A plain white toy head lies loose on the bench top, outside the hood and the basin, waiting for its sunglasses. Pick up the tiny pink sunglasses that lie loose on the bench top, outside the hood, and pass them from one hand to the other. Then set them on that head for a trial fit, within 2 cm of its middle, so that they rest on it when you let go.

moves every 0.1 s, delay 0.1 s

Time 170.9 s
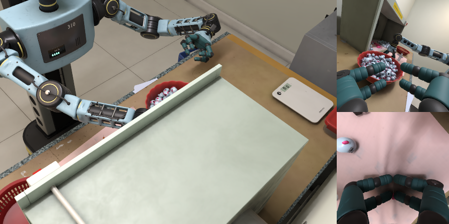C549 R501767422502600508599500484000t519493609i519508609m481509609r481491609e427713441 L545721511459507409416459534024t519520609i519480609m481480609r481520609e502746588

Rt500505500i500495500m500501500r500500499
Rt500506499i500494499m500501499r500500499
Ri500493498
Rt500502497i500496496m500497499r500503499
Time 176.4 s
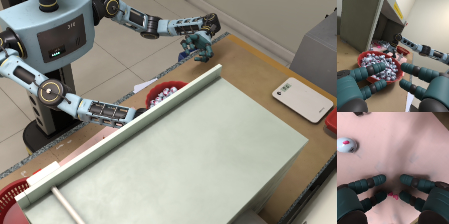C549 R501766422501600509599500485023t519480610i519520610m481520609r481480609e427712442 L545721511459507409416459534024t519520609i519480609m481480609r481520609e501746588

hold
Rr500499500
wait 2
R498497500
R498494500
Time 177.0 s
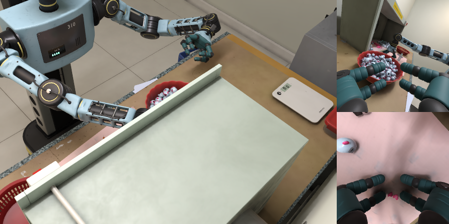C549 R501767422501600509599500485025t519479610i519520610m481521609r481479609e427713442 L545721511459507409416459534024t519520609i519480609m481480609r481520609e501746588

R498490500
R497488501500504500500t500505499i500496499m500495500r500505500
R497489501500523502500
R497493501501545504500t500501500i500499500m500499500r500501500
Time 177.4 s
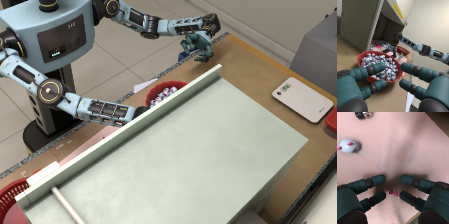C549 R501764422501600509599500483021t519481609i519519609m481519609r481480609e427712442 L545721511459507409416459534024t519520609i519480609m481480609r481520609e501746588

R498496501501563505500t500501499i500497499m500499499r500502499
R498499501501571506500t500500501i500499500m500499500r500501500
R498499500501574506500t500502499i500498499m500498499r500502499e502497501
R498500500501576506500t500501500
